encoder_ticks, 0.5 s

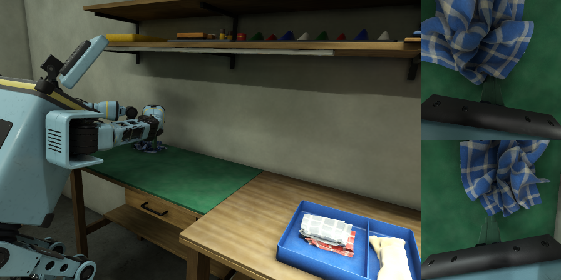R joints 117 1 -75 43 75 -91 -49, 676 -38 45, 7 6 -100, 100 0 7, 0. L joints 122 13 -97 49 97 -82 -50, 676 128 14, 1 -6 -100, -100 -8 0, 0. Torso joints 322. Base. Camera -477 -1053 513, 84 47 -27, 50 -86 5
3377,2057,1196,2538,2900,1016,1487,0,3440,2192,943,2603,3155,1116,1484,0,322,0,0,2048

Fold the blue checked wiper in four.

3377,2057,1196,2537,2900,1016,1487,3,3443,2237,943,2696,3147,1122,1531,3,322,0,0,2048
